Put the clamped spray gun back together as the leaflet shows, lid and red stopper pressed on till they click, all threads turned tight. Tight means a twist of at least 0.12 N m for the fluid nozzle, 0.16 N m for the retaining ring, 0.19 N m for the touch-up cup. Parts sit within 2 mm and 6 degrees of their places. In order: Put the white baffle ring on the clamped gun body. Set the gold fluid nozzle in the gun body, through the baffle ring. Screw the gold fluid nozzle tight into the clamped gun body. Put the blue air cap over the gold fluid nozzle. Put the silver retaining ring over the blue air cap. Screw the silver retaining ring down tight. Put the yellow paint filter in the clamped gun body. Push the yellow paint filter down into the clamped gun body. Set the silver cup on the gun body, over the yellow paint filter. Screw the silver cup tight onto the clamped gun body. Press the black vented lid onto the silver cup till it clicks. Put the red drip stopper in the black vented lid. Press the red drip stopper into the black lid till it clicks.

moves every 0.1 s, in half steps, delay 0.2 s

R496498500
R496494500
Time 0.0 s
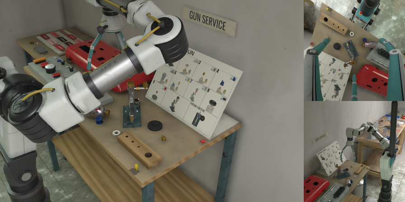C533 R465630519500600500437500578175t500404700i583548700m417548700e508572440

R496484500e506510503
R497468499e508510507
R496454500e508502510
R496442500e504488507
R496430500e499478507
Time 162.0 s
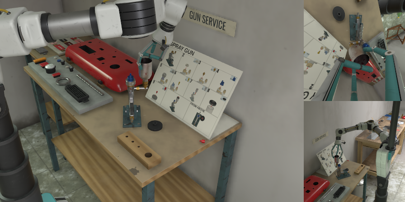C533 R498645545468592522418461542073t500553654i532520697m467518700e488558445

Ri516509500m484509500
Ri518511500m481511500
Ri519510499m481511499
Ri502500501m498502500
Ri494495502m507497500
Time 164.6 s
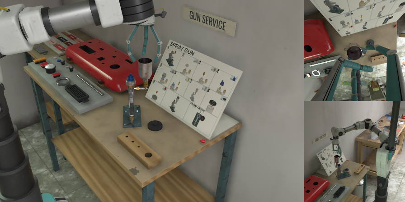C533 R493634548500600500490500400089t500553654i543525699m457525699e487552456

Rt500475523i482490500m518489500
Rt500421543i487492500m513492500
Rt500426536i496497500m504498500
Rt500441517i506503500m494504500
Rt500473504
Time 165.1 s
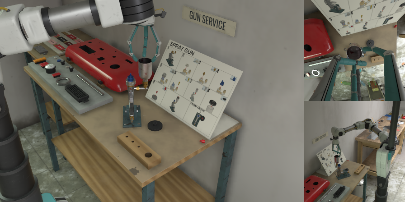C533 R493634548500600500490500400048t500520682i531518699m469517700e487552456

Ri503502500
hold
hold
R496500500
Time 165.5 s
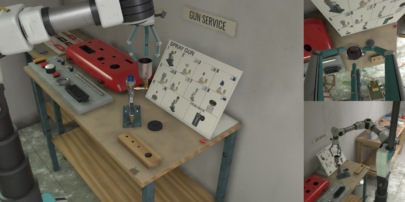C533 R493634548500600500490500400071t500458699i536521699m464521700e487552456

R496514500500496500500
R494530501500492500500
R494540501500492500500
R495536503500494500500
R496524500500496500500
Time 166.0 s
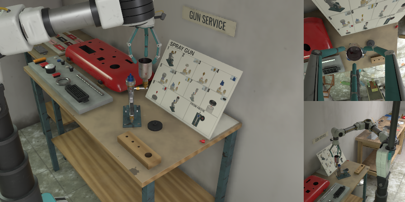C533 R493637548500600500493500400072t500458699i537521699m463521700e487554456

hold
R497502499
hold
hold
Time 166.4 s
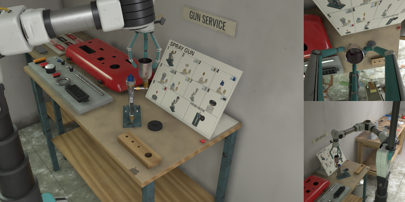C533 R493641548500600500495500400072t500458699i537521699m463521700e487556457

Rt500505500i495497500m505497500
Rt500511500i490495500m510494500
Rt500512500i490494500m510494500
Rt500502500i497498500m503498500
Rt500505499i491495498m508496498
